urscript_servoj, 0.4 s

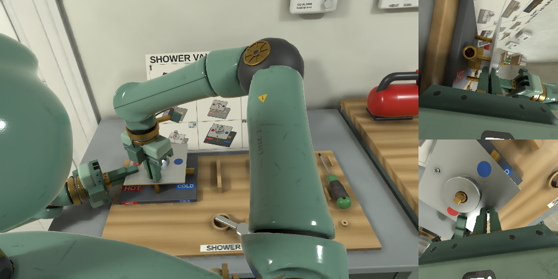R joints 127 8 -122 91 139 -76 125, 500 -26 91, 2 -1 -100, -58 -82 0, 8. L joints 53 45 -66 105 -20 13 -22, 529 33 76, 42 -91 0, 0 0 100, 4. Torso joints 266. Base. Camera -15 -179 599, 78 2 -62, -1 -100 -5
servoj([2.2233, 0.1455, -2.1370, 1.5868, 2.4291, -1.3258, 2.1865]) # right
rq_move(237) # right
servoj([0.9170, 0.7780, -1.1594, 1.8389, -0.3413, 0.2223, -0.3795]) # left
rq_move(247) # left
set_torso([0.266])
set_base([0.000, 0.000, 0.0000])

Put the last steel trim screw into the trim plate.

servoj([2.2127, 0.1535, -2.1247, 1.5856, 2.4340, -1.3430, 2.1455]) # right
rq_move(202) # right
servoj([0.9176, 0.7775, -1.1601, 1.8408, -0.3391, 0.2141, -0.3761]) # left
rq_move(255) # left
